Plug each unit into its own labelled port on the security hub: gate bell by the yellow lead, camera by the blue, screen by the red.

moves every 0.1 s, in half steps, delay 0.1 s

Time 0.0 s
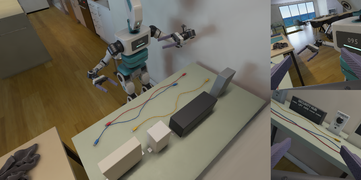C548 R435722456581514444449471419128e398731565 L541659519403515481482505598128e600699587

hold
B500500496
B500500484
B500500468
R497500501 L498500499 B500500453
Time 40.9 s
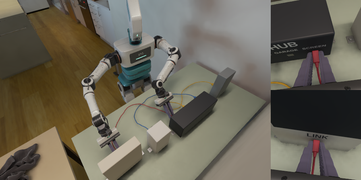C548 R462728315540575448420500439016e406672419 L551729382538578450420501441016e564660479

hold
hold
hold
R499500502500500500516 L499500502500500500516
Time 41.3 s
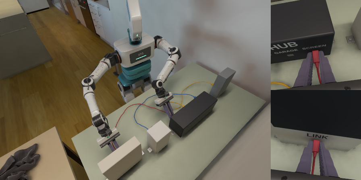C548 R462728315540575447420500439016e406672419 L551729382538577449419500441016e564660479

hold
hold
hold
hold
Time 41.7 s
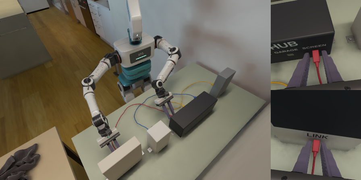C548 R462728315540575447420500439032e406672419 L551729382538577449419500441032e564659479

hold
R497490505 L497488505
R488470514 L488470514
R478448526 L480450527
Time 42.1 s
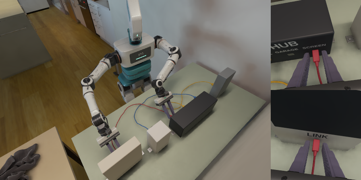C548 R462727316540575448420500439032e405672420 L551727383538577449419500441032e564659479

R470436538 L470436538
R467436546 L467434546
R467442546 L467442546
R470454538 L470454538
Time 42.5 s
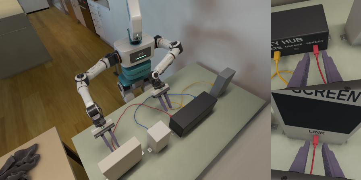C548 R455714324540575447420500440032e394667425 L544714391538577449419500441032e566650482

R477466528 L478468529
R486480517 L486480517
R496492507
hold
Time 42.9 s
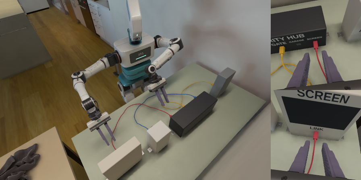C548 R451707330540575447420500439032e388666430 L540707397538577449419500441032e567644484

L500502500
hold
hold
hold
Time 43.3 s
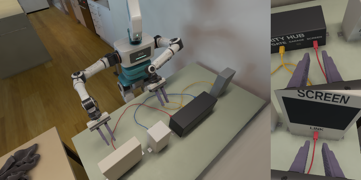C548 R451707330540575447420500439032e388666430 L540707397538577449419500441032e566644484

hold
hold
hold
hold
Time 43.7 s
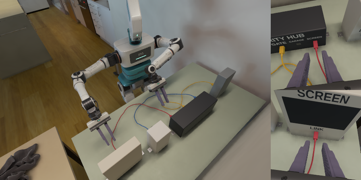C548 R451707330540575447420500439032e388666430 L540707397538577449419500441032e566644484

hold
hold
hold
hold
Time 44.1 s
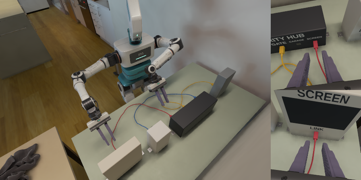C548 R451707330540575447420500439032e388666430 L540707397538577449419500441032e566644484

hold
hold
hold
hold
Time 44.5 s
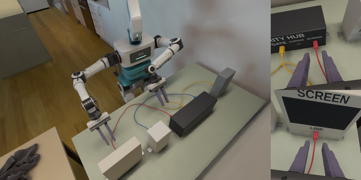C548 R451707330540575447420500439032e388666430 L540707397538577449419500441032e566644484

done
